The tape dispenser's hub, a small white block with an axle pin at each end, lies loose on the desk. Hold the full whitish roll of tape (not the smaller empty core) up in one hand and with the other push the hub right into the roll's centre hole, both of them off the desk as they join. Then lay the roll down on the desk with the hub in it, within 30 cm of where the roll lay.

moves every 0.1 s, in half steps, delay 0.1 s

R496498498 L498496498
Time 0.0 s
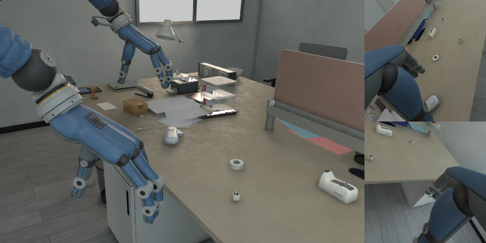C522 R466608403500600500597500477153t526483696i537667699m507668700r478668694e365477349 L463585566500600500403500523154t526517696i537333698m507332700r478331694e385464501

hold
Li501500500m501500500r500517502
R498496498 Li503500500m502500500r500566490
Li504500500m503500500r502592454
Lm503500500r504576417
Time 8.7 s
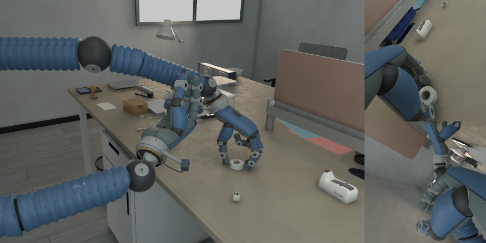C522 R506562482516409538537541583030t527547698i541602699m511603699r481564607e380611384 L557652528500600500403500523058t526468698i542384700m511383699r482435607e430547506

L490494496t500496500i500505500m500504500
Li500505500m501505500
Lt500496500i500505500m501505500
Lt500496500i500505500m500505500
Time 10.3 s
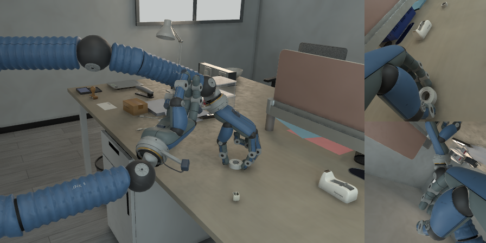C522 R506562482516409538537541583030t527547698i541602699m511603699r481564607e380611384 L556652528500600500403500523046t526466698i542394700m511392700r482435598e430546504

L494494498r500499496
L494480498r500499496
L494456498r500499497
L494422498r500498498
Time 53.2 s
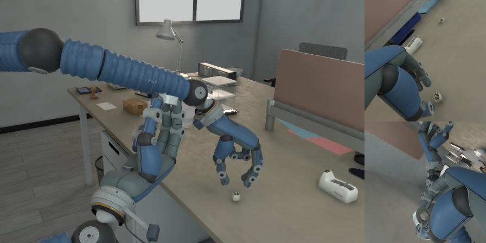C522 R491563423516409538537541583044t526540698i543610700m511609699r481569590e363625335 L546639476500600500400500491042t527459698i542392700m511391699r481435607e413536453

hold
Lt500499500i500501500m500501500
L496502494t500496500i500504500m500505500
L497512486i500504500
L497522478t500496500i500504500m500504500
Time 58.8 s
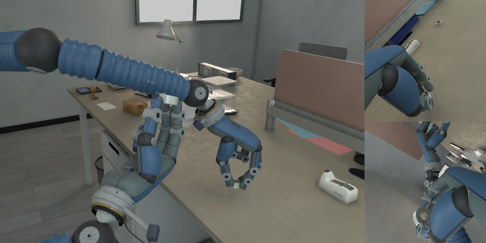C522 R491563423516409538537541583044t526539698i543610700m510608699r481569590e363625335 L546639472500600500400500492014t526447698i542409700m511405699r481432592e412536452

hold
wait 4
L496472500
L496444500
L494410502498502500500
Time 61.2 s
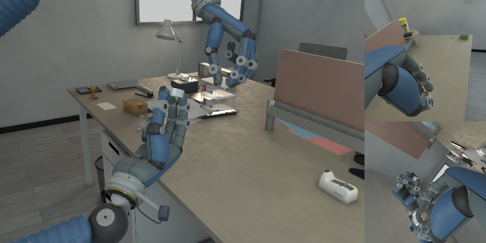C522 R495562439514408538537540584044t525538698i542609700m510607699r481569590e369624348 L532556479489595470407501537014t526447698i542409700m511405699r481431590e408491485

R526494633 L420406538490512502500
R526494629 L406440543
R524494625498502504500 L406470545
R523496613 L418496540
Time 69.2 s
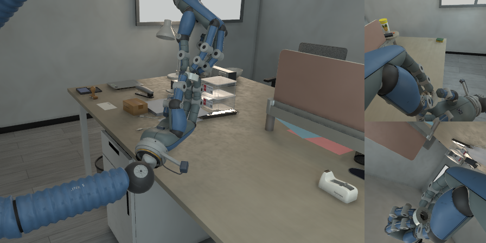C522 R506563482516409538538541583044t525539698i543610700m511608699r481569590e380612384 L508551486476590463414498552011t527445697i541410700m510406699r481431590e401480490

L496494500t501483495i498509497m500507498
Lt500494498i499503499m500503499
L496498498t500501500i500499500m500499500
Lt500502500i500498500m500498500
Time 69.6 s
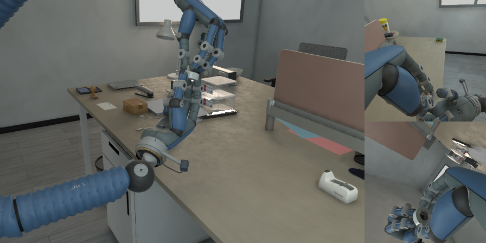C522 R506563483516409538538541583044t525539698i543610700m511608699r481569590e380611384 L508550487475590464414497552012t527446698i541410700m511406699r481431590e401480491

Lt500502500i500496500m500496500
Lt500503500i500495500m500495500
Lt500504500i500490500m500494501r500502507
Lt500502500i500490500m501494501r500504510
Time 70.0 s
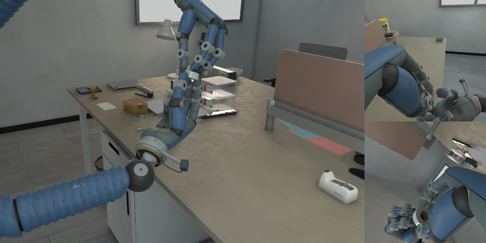C522 R506562483516409538538541583044t525539698i543610700m511608699r481569590e380611384 L509550487475590463414497552018t527449698i541407699m510403698r481431590e401480491

Li500491501m501494502r500504511
L496498496i500496500m501494502r500501508
L496496496i500502500r500500505
Lm500495502r500500503
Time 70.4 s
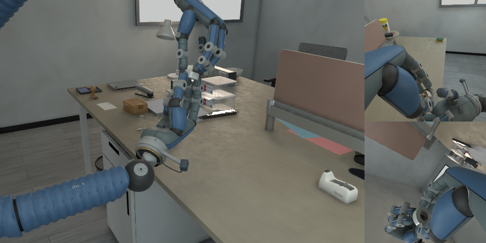C522 R506562483516409538538541583044t525539698i543610700m511608699r481569590e380611384 L509551487475590464414497552028t526451698i541396700m511399699r481436603e401480491

L496494496m500496502r500500502
hold
hold
Lm500499501
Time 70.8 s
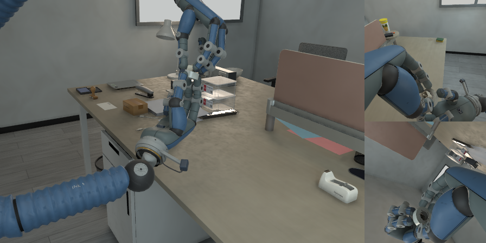C522 R506562483516409538538541583044t525539698i543610700m511608699r481569590e380611384 L509550487475590464414497552028t526451698i541399699m511396700r481436606e401480491

hold
L496498498
Lm500500501
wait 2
L498496500498498502500m500501500
L498494502496496502500
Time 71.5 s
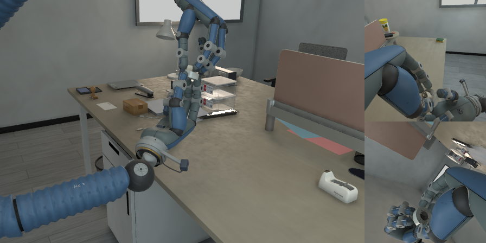C522 R506562483516409538538541583044t525539698i543610700m511608699r481569590e380611384 L509550487475590463414497552027t526451698i541399699m511397700r481435606e401480491

L498494506492494504500
L496494508490492504500
L496496510488490505500m500500499
L496496508486490505500
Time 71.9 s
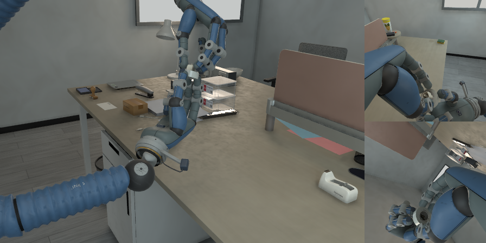C522 R506562483516409538538541583044t525539698i543610700m511608699r481569590e380611384 L509550488475587459413497549027t526451698i541399699m511397700r481435606e402480493

L496496504490492504500m500502499
L496498500m500502500
L496498498
hold
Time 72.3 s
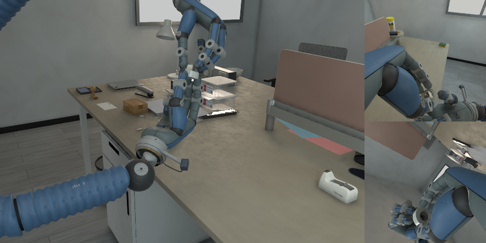C522 R506562483516409538538541583044t525539698i543610700m511608699r481569590e380611384 L509550488474584453411498545026t526451698i541399699m511399699r481435606e402480495

hold
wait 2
L494494500498498496500
L494492502498498492500t500498500i500502500m500502500
L492492502i500501500m500501500r500500499
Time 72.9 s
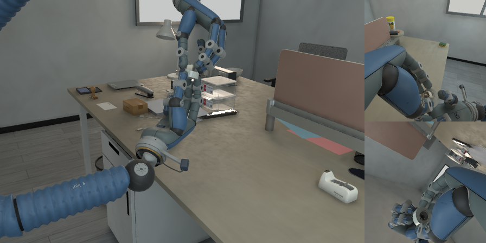C522 R506562483516409538538541583044t525539698i543610700m511608699r481569590e380611384 L509550488475585453411498545026t526451698i541399699m511400699r481435606e402480495

Li500502500m500501500r500500501
Lt500498500i500501500m500501500r500500499
Lt500501500i500499500m500501500r500500501
Lt500498500i500501500m500502500r500500499
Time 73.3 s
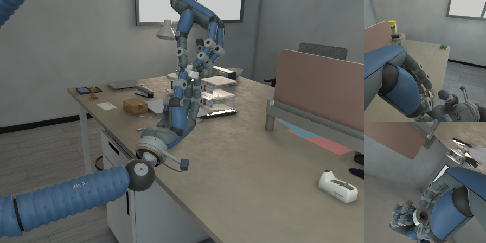C522 R505562483516409538538541583044t525539698i543610700m511608699r481569590e380611384 L508549489478585452410501544022t527449698i541401700m511401699r481435606e400478495

Lt500498500i500503500m500503500r500500501
Lt500496500i500504500m500505500
Lt500496500i500504500m500505500
Lt500496500i500504500m500505500
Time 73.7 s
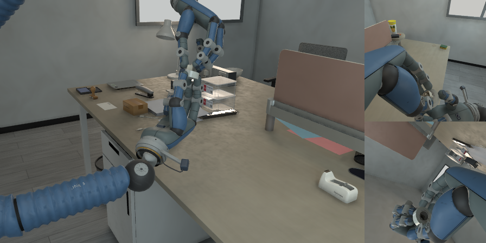C522 R506562483516409538538541583044t525539698i543610700m511608699r481569590e380611384 L509549489477585452410501544017t527447698i541403700m511405700r481435607e400478494

Lt500496500i500505500m500499500
Lt499501500i500505500m500499500
Lt500498499i500500499m500503499r500500499
Lt500495499i500501499r500500496
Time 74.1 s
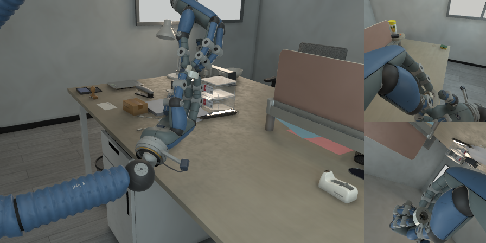C522 R506562483516409538538541583044t525539698i543610700m511608699r481569590e380611384 L509549489478585452410501544012t527445698i542408700m511406700r481435607e400478495

Lt501496499i500499499r500500495
Li500501500r500500495
Lt500496499r500500495
Lr500499496
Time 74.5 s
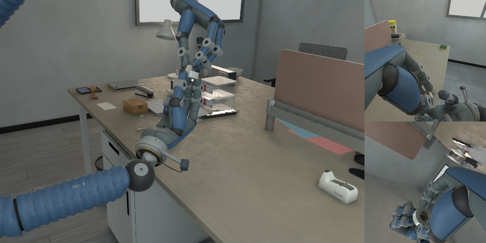C522 R506562483516409538538541583044t525539698i543610700m511608699r481569590e380611384 L509549489478585452410501544011t527444698i542407699m511407700r481435602e400478495

Lm500503499r500499496
Lt500496499r500499497
Li499502500r500499497
Lr500498497
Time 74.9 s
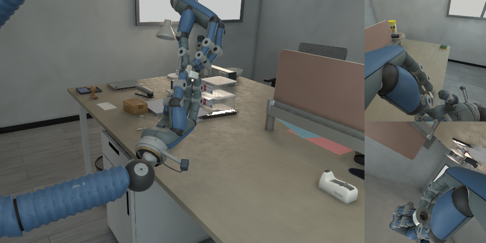C522 R506562483516409538538541583044t525539698i543610700m511608699r481569590e380611384 L509549489478585452410501544010t527444698i542407700m511407700r481434596e400478495

Li500502499m500504499
Lt500495499i500502499
Lr500500499
hold
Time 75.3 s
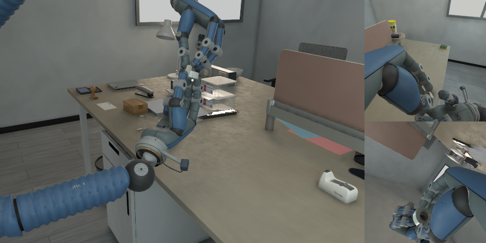C522 R506562483516409538538541583044t525539698i543609700m511608699r481569590e380611384 L509549489478585452410501544010t527444698i542408699m511408700r481432594e400478495

hold
L498494494506502498500m499504498r500499499
L498492492510506498500
L497492488516508495500
L497492488520510495500t501493498i500502499m500504498r500500499
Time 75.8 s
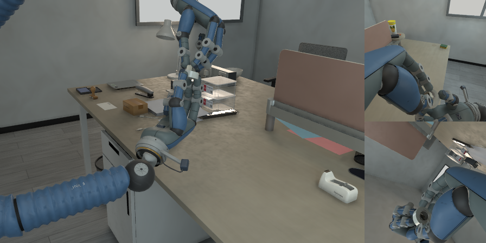C522 R506562483516409538538541583044t525539698i543610700m511608699r481569590e380611384 L509549489478586454411501545010t527444698i542408699m511408700r481432592e400479494

L495492488520510495500
L495492488520510495500r500500499
L496492490518508497500t500494498
L496494492514506497500i499502500r500499499
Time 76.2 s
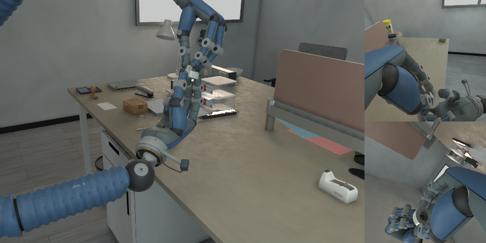C522 R506562483516409538538541583044t525539698i543609700m511608699r481569590e380611384 L509548488478591465414498550009t528443698i542408699m511408700r481432591e400479490

L496496494
L496498496
hold
hold
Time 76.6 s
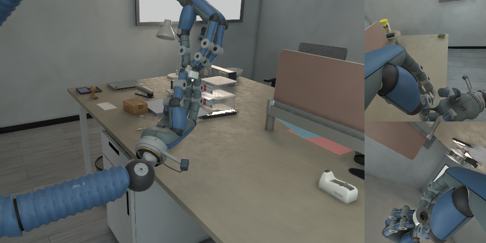C522 R506562483516409538538541583044t525539698i543610700m511608699r481569590e380611384 L509548487478593472415496552009t528443698i541408700m511408700r481431590e400479487

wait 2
L496496498500502500500
L496496498498502498500
L496496500496504496500
L496496502494504496500
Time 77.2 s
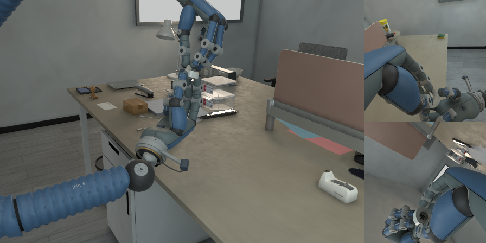C522 R506562483516409538538541583044t525539698i543610700m511608699r481569590e380611384 L509548487478593471415496553009t528443698i541408700m511408700r481431590e400480487

L496496502492506494500t499495499r500501501
L496496502492506494500
Lt499496499i500501499r500501502
L494498498r500501502
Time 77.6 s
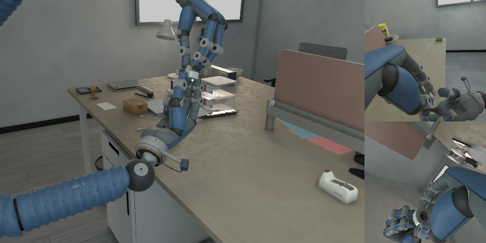C522 R506562483516409538538541583044t525539698i543610700m511608699r481569590e380611384 L509548488479593468417501555009t528443698i541408700m511408700r481431591e400479490

Lm500503499
hold
L496498496r500500501
hold
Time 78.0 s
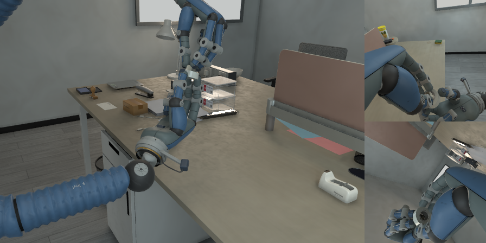C522 R506562483516409538538541583044t525539698i543609700m511608699r481569590e380611384 L509548488480592467417502556009t527443698i542408699m511408700r481432593e400479490

hold
L496498498
Lt499495499i500502500m500504499
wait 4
L494498496
L494500496r500501502
L492502496r500501503
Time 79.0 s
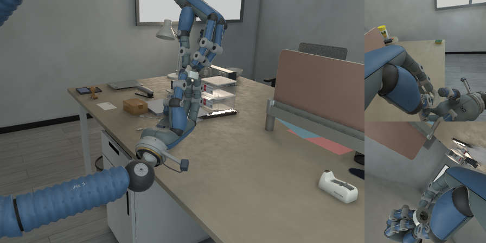C522 R506562483516409538538541583044t525539698i543609700m511608699r481569590e380611384 L509549488480592467417502556008t527443698i542408699m511409700r481432594e400479490

L492504494r500501503
L492508494m500504498r500501503
L492512492
L492514490
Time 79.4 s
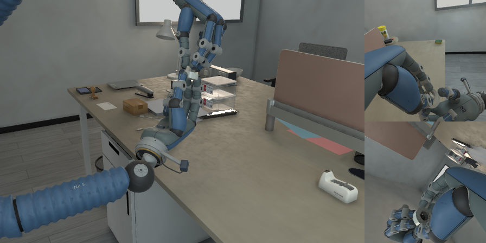C522 R505563482516409538538541583044t525539698i543609700m511608699r481569590e380611384 L508549488480592467417502556008t527443698i542408699m511408700r481434598e400479490

L492516490
hold
hold
hold
